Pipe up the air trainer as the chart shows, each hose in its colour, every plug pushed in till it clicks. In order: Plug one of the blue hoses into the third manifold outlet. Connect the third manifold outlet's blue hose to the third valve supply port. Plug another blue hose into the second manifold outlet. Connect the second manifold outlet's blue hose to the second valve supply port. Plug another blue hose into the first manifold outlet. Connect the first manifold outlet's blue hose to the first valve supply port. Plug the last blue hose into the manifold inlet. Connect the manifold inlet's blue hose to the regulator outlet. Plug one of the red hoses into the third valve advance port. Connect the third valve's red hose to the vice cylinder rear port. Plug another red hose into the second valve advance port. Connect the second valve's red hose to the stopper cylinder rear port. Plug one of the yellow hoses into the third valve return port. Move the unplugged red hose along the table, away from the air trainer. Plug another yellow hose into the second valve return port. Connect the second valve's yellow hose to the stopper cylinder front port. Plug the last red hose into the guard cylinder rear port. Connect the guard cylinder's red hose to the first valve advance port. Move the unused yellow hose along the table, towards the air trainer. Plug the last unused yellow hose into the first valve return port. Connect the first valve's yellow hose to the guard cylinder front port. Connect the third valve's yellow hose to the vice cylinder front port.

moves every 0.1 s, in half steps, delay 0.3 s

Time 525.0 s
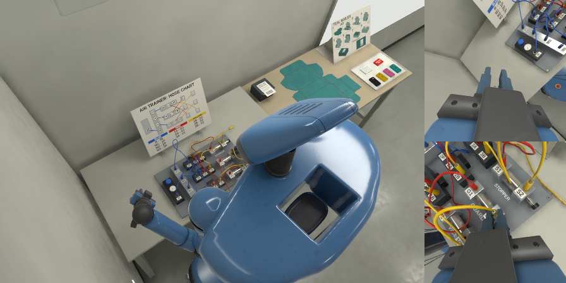C558 R551878473438578494491500600011e595829397 L442819384482574565581549467022e510829330

R502498500500500500511
hold
hold
hold
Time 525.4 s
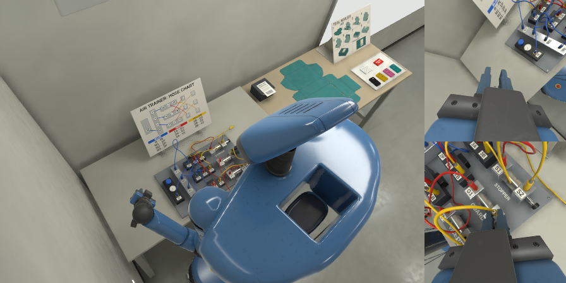C558 R551878473438578494491500600011e595829397 L442819385482574565581549467022e510829331

hold
R506492501
R515480501502500498500
R527464503501500485500
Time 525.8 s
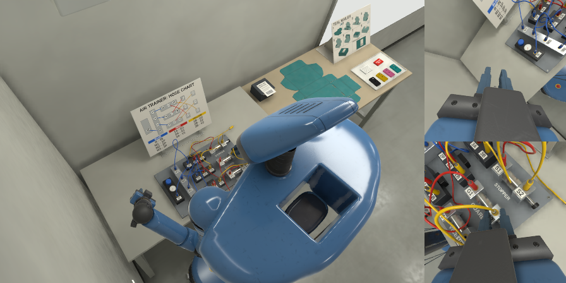C558 R551878473438578494491501600022e595829397 L442819385482574565581549467022e510829331

R537450503503500473500
R542436506509500460500
R542426506513500451500
R530418508525502459500
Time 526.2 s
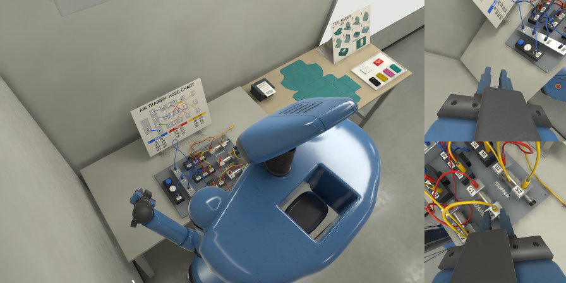C558 R555874473442581494491500600022e594829397 L442819385482574565581549467022e510829331

R517416515537500472500
R505420526540498484500
R494430542537496489500
R486460564530494484500
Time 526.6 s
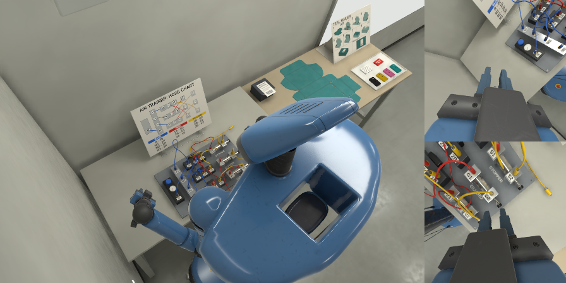C558 R563858475470595506491491599022e595829398 L442819385482574565581549467022e510829331

R479494583520492476500
R476526596514492467500
R476546600508490458500
R477554602502488449500
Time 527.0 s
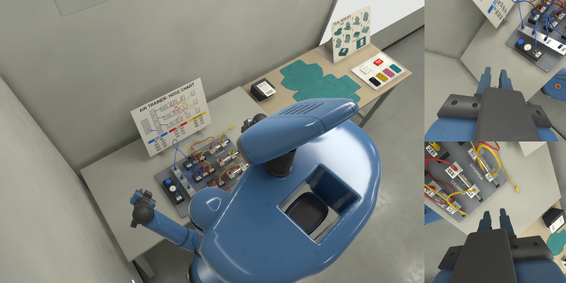C558 R563844483481593531486466593022e595829400 L442819384482573565581549467022e510829331

R478554600500488445500
R482558587498486445500
R484562576496484448511
R489568561494480450500
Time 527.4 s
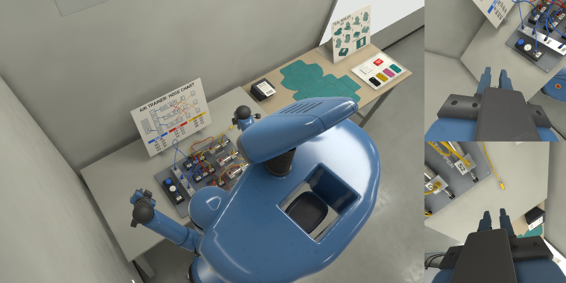C558 R558852506508593536468468589022e586828418 L442819385482574565581549467022e510829331

R493574546495476454500
R495574527496480468500
R498566513497488482500
R501554504498494492500
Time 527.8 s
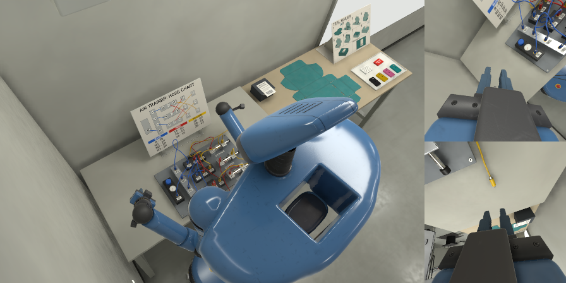C558 R554866523540585535448489585022e573821435 L442819385482574565581549467022e510829331

R502540500
R502526498
R502516498
hold
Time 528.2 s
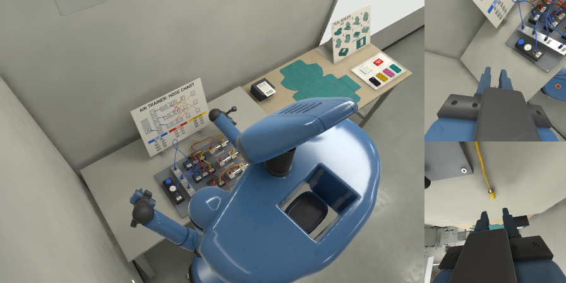C558 R553880527550578538439501579033e568817441 L442819385482574565581549467022e510829331

hold
hold
hold
hold
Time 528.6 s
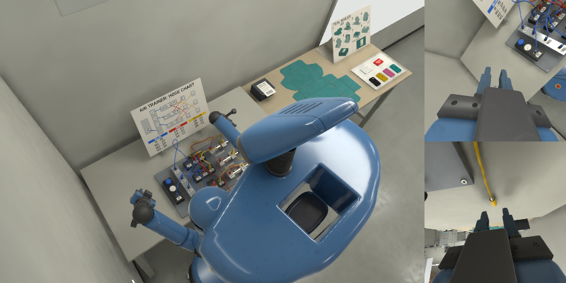C558 R553884527550578538439500579033e567816441 L442819385482574565581549467022e510829331

hold
R502500500
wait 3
R500500498502498498490
R497504496505498495500
R495506497507498493500
R493504497508496490500
R493504497509496492500
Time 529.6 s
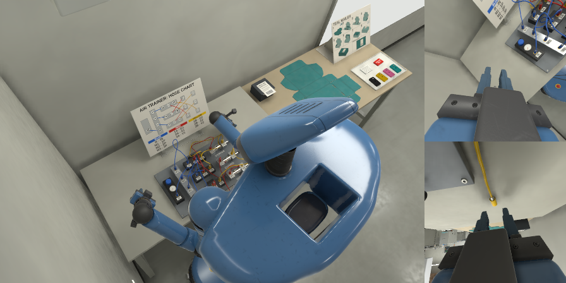C558 R554884527550577539438501579033e568816441 L442819385482574565581549467022e510829331

R495506497507496493500
R497508496507496493500
R498508498505498495500
R500510500
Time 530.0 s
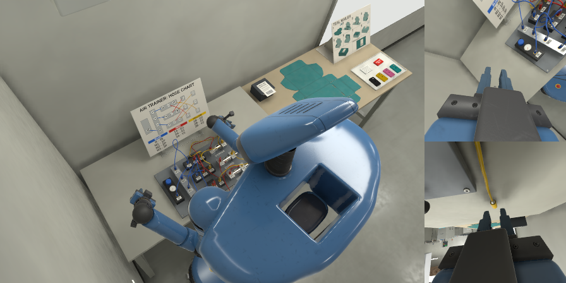C558 R552886526554572544436500577023e566816440 L442819385482574565581549467022e510829331

R500510500
R500510500
R500510500
R500510500
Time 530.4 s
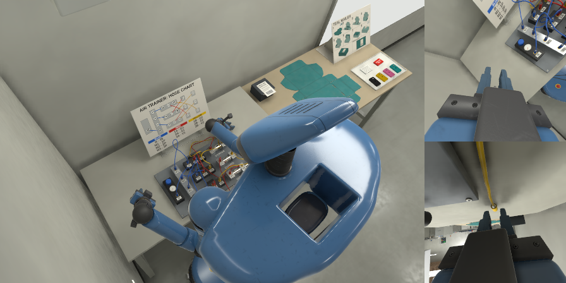C558 R552888526556568547435500576023e564816440 L442819385482574565581549467022e510829331

hold
hold
R500500500500500500477
hold
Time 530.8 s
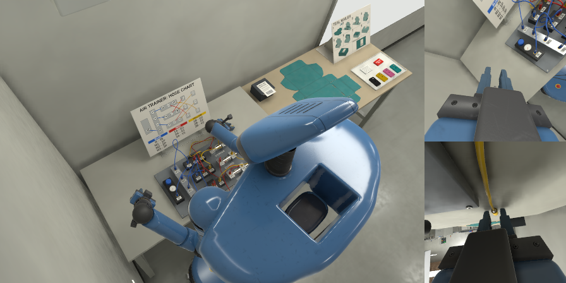C558 R552890526556568547435500576023e563815442 L442819385482574565581549467022e510829331

hold
hold
hold
hold
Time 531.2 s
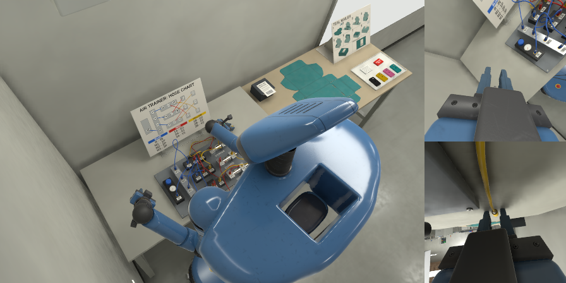C558 R552891526556568547435500576023e563814442 L442819385482574565581549467022e510829331

hold
hold
R502490500
R502478500
R502460498
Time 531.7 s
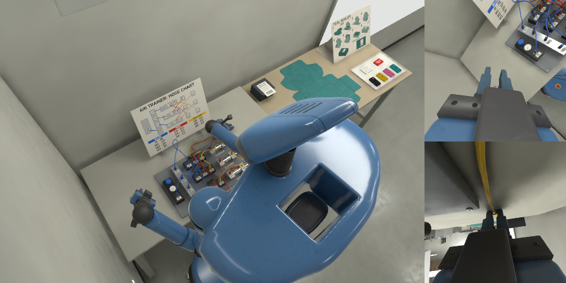C558 R552891526556568547435500576011e563814442 L442819385482574565581549467022e510829331

R502440498504500501500
R500420498525502505500
R498402498549506511500
R495392495560506513500
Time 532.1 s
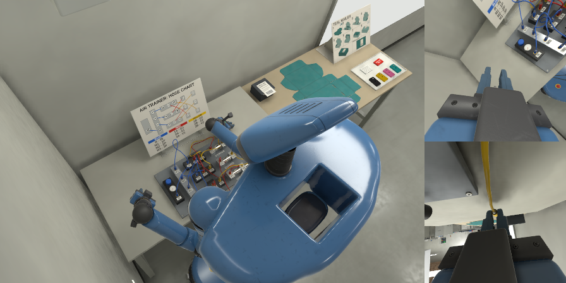C558 R552884526555568548435499576011e565817439 L442819385482574565581549467022e510829331

R492388491563504512500
R490386490563502512500
R488384488563500512500
R485384487563494512500
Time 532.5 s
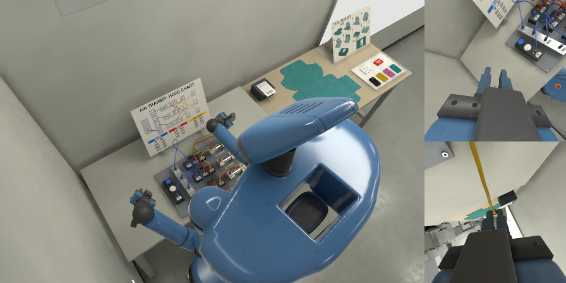C558 R551862525552552567439467572011e573823427 L442819385482574565581549467022e510829331

R483386485562488515500
R481388483558480515500
R478386482556474518500
R478386480553468522500
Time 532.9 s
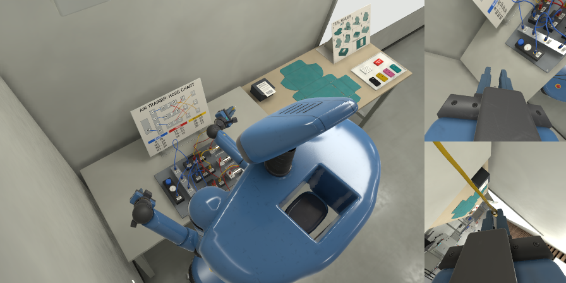C558 R549837522546521586443433547011e579827417 L442819385482574565581549467022e510829331

R475388478546462526500
R475388476539460531500
R476388470531460535500
R478398461523462536500
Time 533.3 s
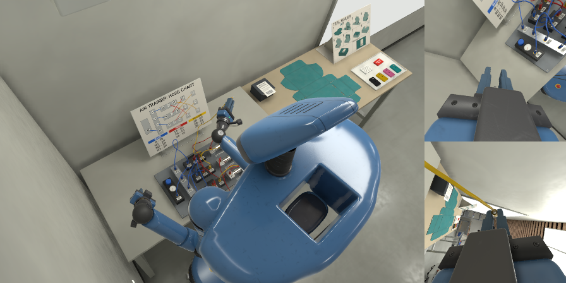C558 R544812518526490596450413505011e586829409 L442819385482574565581549467022e510829331

R482416450517466535500
R488454435508470531500
R495494423501474528500
R509534419495474529500
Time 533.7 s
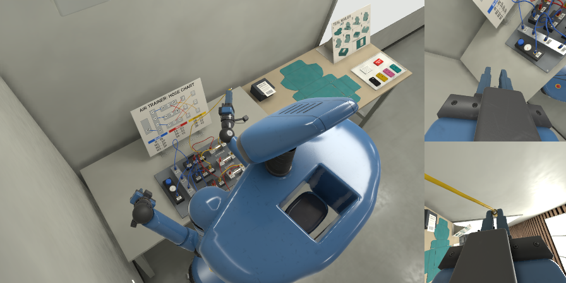C558 R539789510504474596478406475011e593829403 L442819385482574565581549467022e510829331

R523564416488472531500
R534584420475472531500
R539592425466474533500
R540592433458478535500
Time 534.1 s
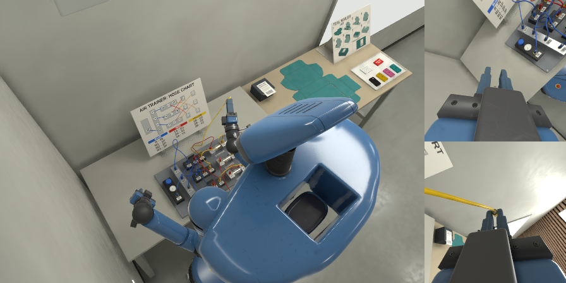C558 R540791494490474596506403475011e605828394 L442819385482574565581549467022e510829331

R539590440454482535500
R538588444450488536500
R537582446448492536500
R535578448448500535500
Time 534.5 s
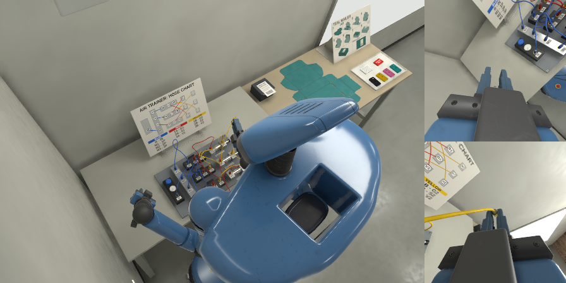C558 R548810477476496597533406504011e629820382 L442819384482574565581549467022e510829331

R533574451450506534500
R530574456449512532500
R529570460451516530500
R525568463451520530500
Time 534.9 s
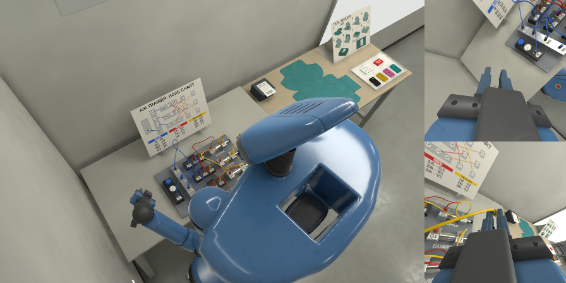C558 R556828465469525592557427539011e645810378 L442819384482574565581549467022e510829331

R520566468451526532500
R519562472451532530500
R517562472453532529500
R512562475458528526500
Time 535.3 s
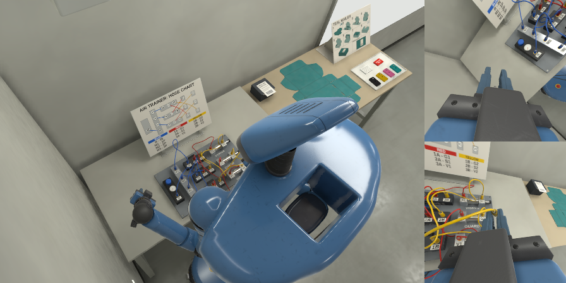C558 R562844457472551582577462550011e651805378 L442819385482574565581549467022e510829331

R510564480465522521500
R510564486480512510500
R506558491494504503500
R503548493
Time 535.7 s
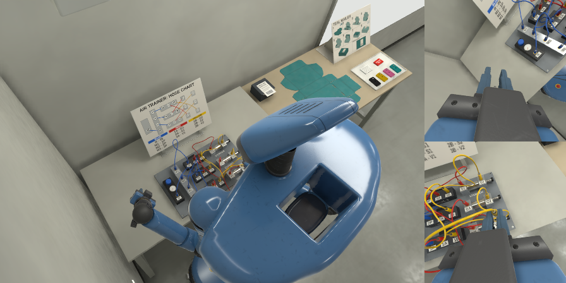C558 R565858451476570567593495538011e647805370 L442819385482574565581549467022e510829331

R504536497
R502522498
R500512498
hold
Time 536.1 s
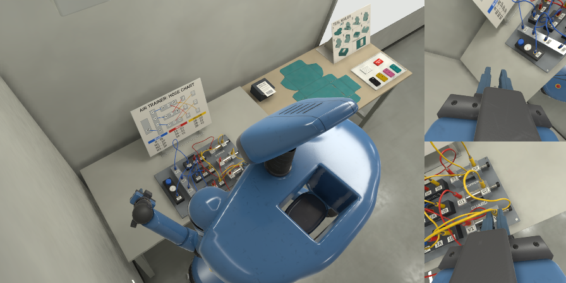C558 R566870449476573564594500534011e644806368 L442819384482574565581549467022e510829331

hold
hold
R502500500
hold
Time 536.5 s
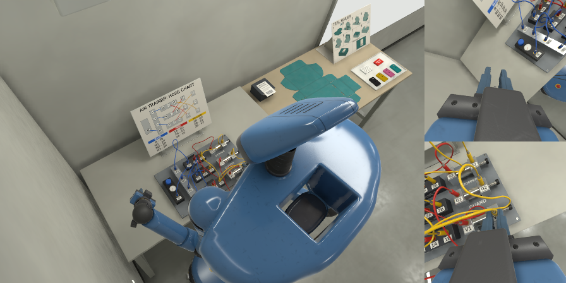C558 R566872449476573564594500534011e644807368 L442819384482574565581549467022e510829331

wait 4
R496508501
R494516501
R491514508
R489506514
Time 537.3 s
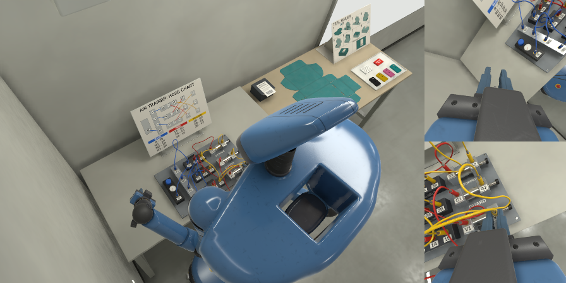C558 R567872449476573564594500534011e644807368 L442819384482574565581549467022e510829331

R485500519
R484498521
R484500523
R484500523
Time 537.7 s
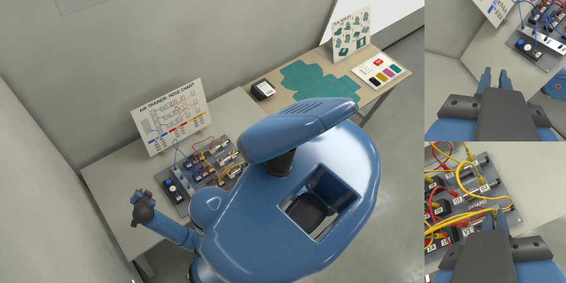C558 R565875451477573564594500534011e641809369 L442819385482574565581549467022e510829331

R489498514
hold
R507496493
R513494483
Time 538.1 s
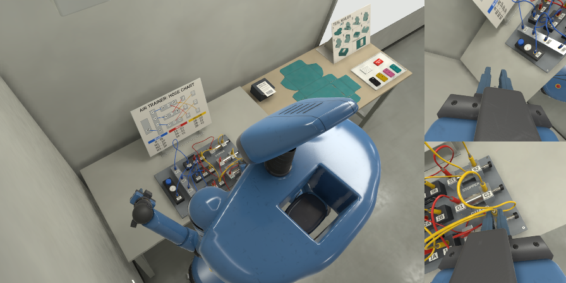C558 R561875456476573564594500534011e634813368 L442819384482574565581549467022e510829331

R515494481
R513492483
hold
R502500498
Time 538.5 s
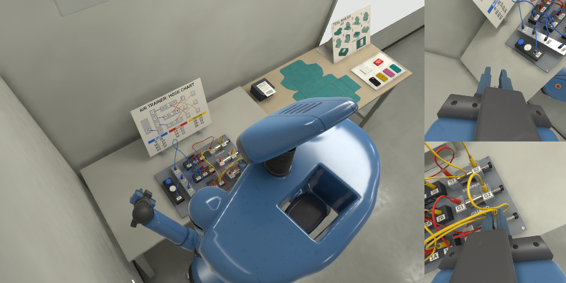C558 R562874455476573564594500534011e636812368 L442819385482574565581549467022e510829331

R500500500
hold
hold
R500504498
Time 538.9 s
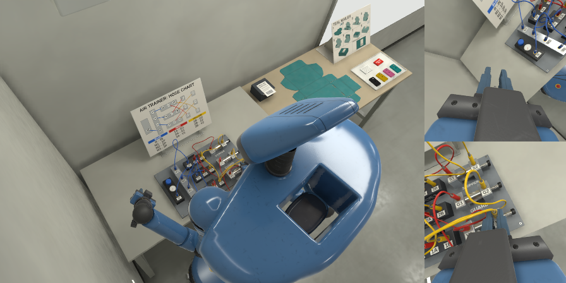C558 R564874452476573564594500534011e639810368 L442819384482574565581549467022e510829331

R500508498502500502500
R500512500
R500514500500500500500
R500512498
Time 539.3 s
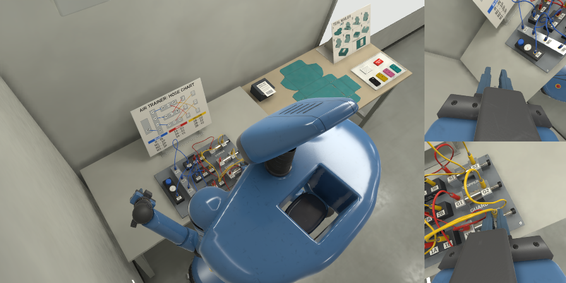C558 R564874452476573564594500534011e639810368 L442819384482574565581549467022e510829331

R502512498
R502512498
hold
hold
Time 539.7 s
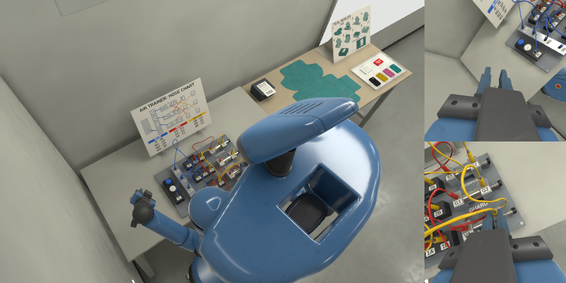C558 R564876452476572565594500534011e640810369 L442819384482574565581549467022e510829331

hold
R502514498
R502522498
R501528496
R501528496
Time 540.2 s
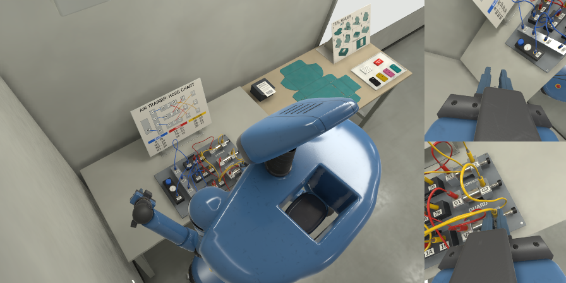C558 R564877452476572566594500534011e640810369 L442819384482574565581549467022e510829331

R502512498
R502504498
R500502498
hold
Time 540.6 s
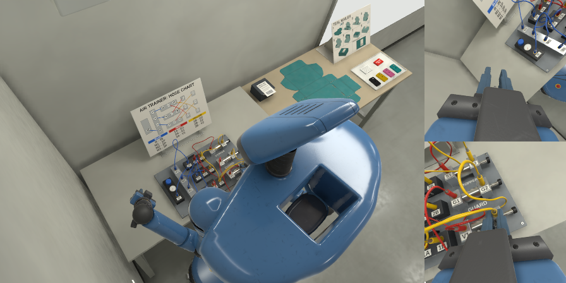C558 R564878452475570567594500534011e640810370 L442819384482573565581549467022e510829331

hold
R500500500500500500500
hold
hold
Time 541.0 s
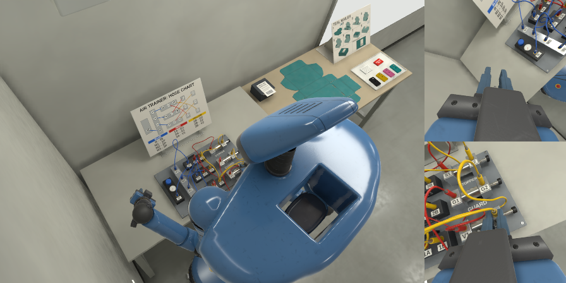C558 R564878452476572565594500534011e639810370 L442819385482574565581549467022e510829331

hold
R500500498500500500511
hold
hold
hold
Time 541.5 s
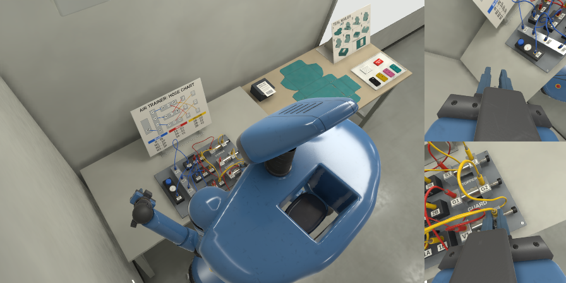C558 R564878452476572565594500534011e639810370 L442819385482574565581549467022e510829331

R500498500
R501496496
R504492491
R507482482
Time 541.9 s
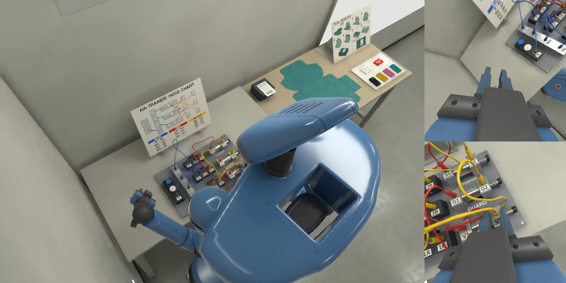C558 R564878452476572565594500534022e640810370 L442819385482574565581549467022e510829331

R510472476
R511460473
R509448474
R507438482504498499500
